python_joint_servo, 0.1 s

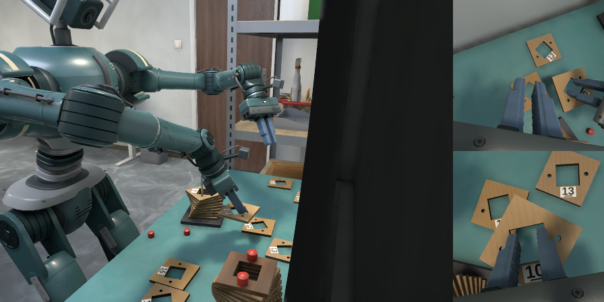R joints 91 13 -112 96 -122 52 66, 498 49 881, 43 27 -86, 54 -84 1, 20. L joints 80 53 -72 105 -100 68 15, 542 176 1033, 43 -36 -83, -60 -80 3, 10. Torso joints 403. Base. Camera 720 -672 1281, -32 89 -31, 94 34 1
right.servo_j([1.580, 0.230, -1.960, 1.679, -2.133, 0.901, 1.151])
right.gripper.move(0.020)
left.servo_j([1.394, 0.926, -1.257, 1.830, -1.745, 1.178, 0.262])
left.gripper.move(0.010)
torso.move(0.403)
base.move(0.000, 0.000, 0.000)

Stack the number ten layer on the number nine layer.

right.servo_j([1.658, 0.205, -1.893, 1.804, -2.101, 1.079, 1.339])
right.gripper.move(0.026)
left.servo_j([1.452, 0.828, -1.272, 1.683, -1.800, 1.262, 0.356])
torso.move(0.400)
